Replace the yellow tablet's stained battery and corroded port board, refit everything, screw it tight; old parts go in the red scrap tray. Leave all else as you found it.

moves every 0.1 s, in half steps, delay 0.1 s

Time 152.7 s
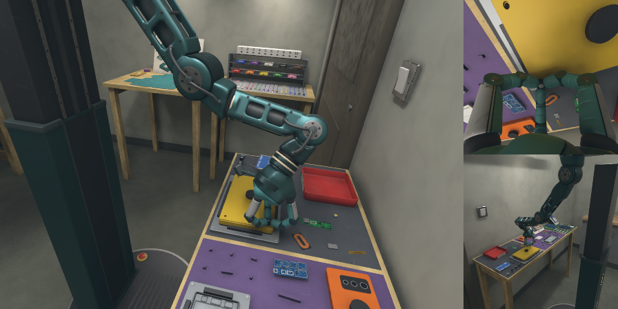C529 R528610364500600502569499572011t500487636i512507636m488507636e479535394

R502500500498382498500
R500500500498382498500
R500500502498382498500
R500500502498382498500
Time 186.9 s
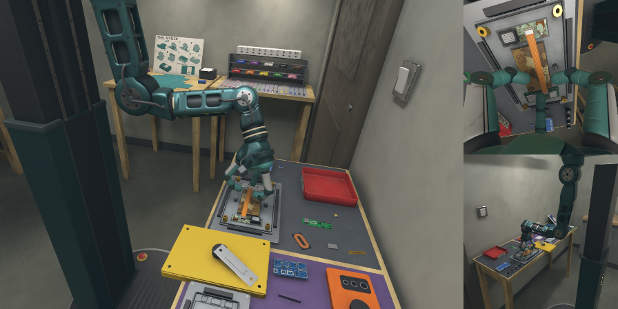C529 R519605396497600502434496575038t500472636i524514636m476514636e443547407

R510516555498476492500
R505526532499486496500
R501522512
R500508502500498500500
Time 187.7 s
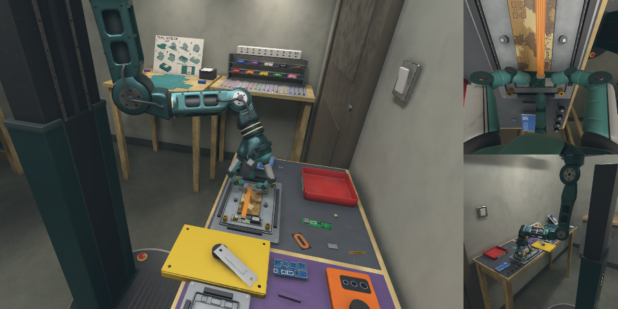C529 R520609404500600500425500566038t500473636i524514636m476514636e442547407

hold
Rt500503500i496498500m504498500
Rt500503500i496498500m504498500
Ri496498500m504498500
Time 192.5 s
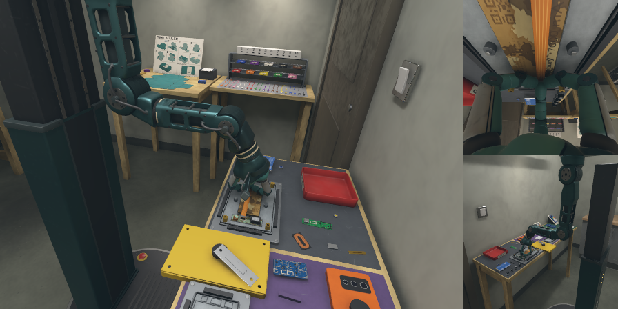C529 R520612404510590543425478562002t500486635i512507635m500500631e438548406

Rt500491502i507504501m488507503
Rt500490503i508505501m486508504
Rt500490504i508505502m488507505
Rt500492503i506504502m493504503
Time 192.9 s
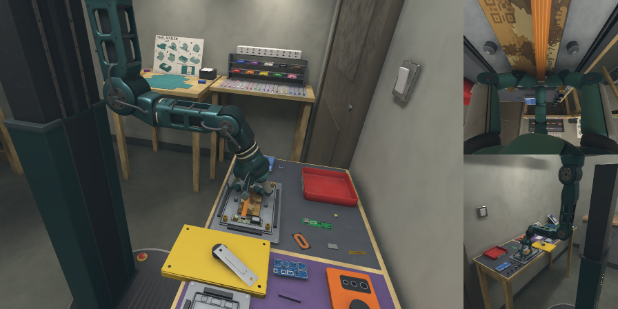C529 R520612404510590543424479562022t500479635i519511635m487508634e438548406

R498506500495500503500t500493503i505503502m496502502
R498504500485500505500
R500500500477500507500t500499503i500500501
R500496502473500508500t500501501i499499499m501500500
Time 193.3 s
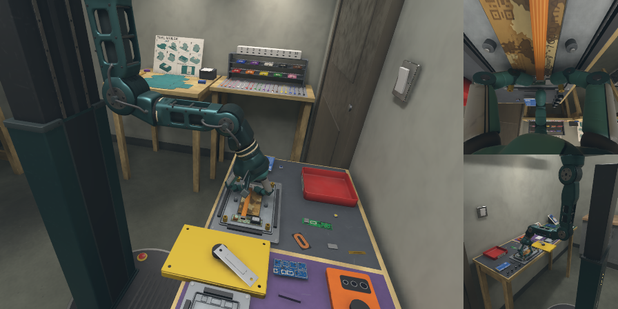C529 R520612404508593537425482563030t500476636i523513637m483510636e438548406

R502490500477500507500t500505499i495497497m503498498
R501484496487504505500t500505497i495497497m504498498
R499486486491512504500
R495492477491520506500t500500501i500500502m497502502
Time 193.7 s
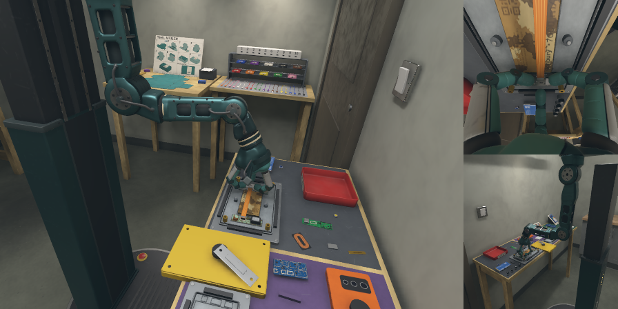C529 R520610403505597524427487567021t500481635i518511635m486508635e439548406

R495498470490526508500i500500502
R496500466486530509500
R496500464485532507500
R496500464485532507500
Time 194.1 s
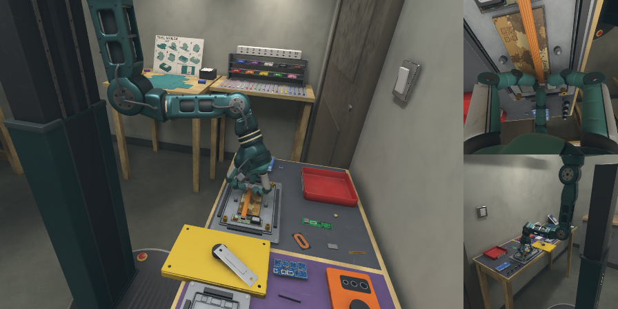C529 R519609397503599514442490581024t500480636i518511636m483510636e442547406

R494500464485530507500
R494500464485530505500
R495500468487526505500
R497502476491520504500
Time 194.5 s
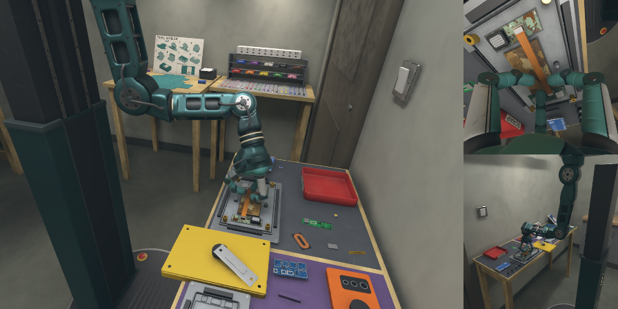C529 R518609388501600503463498593024t500480636i518510636m483510637e445547406

R499502486494512501500
hold
hold
R500500500500500500500
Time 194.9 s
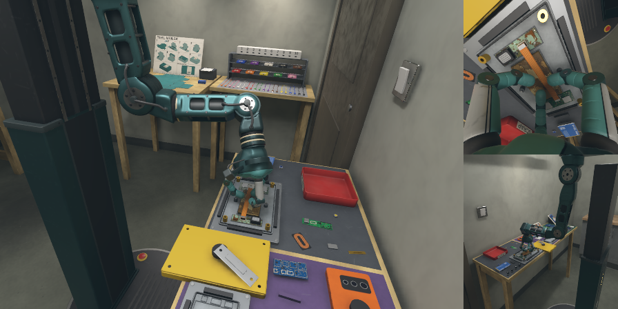C529 R518609386500600500469500595024t500480636i518510636m483510637e446547406

hold
R500506500
R500514500
R500518500
R500514500
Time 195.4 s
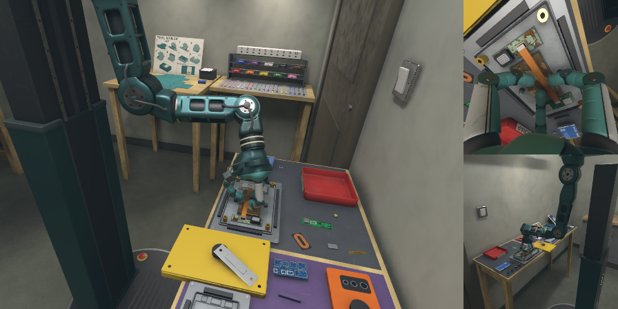C529 R518612386500600500469500595024t500480636i518510636m483510637e446547406

R500508500500502500500
hold
hold
Rt500503500i498499500m503499500
Rt500505500i496498500m504497500
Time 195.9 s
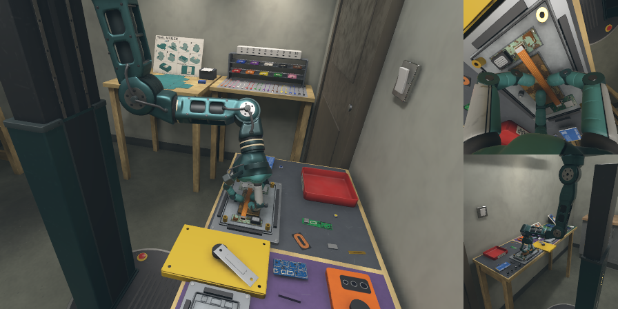C529 R518613386500600500470500595023t500481636i518510636m483510637e447547406

Rt500505500
Rt500504500i496498500m504498500
Rt500500499i499499499m501499499
Rt500502498i496498497m504498497
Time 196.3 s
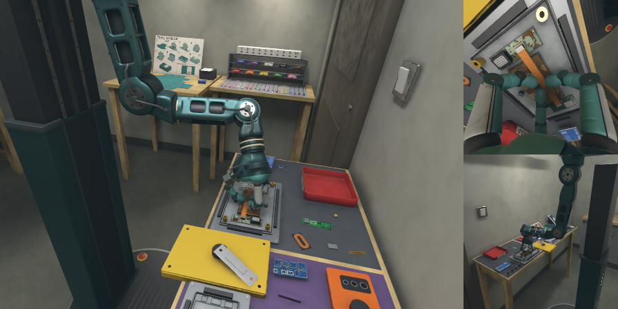C529 R518613386500600500470500595013t500486636i514508636m487507636e447547406

Rt500502498i496497497m505497497
Ri496498498m504498498
hold
hold
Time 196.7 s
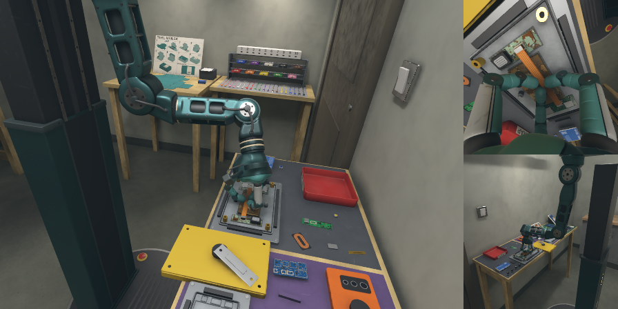C529 R518613386500600500470500595010t500487635i513508635m489506635e447547406

R500496500
R500492500
R500486500
R500484500
hold
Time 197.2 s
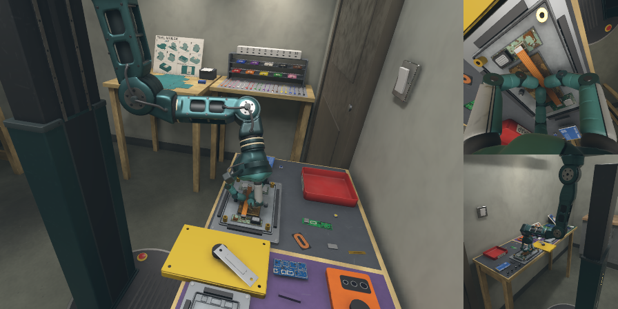C529 R518610386500600500470500595010t500487635i513508635m489506635e446547406

R500496500
hold
hold
R497494497500504500500
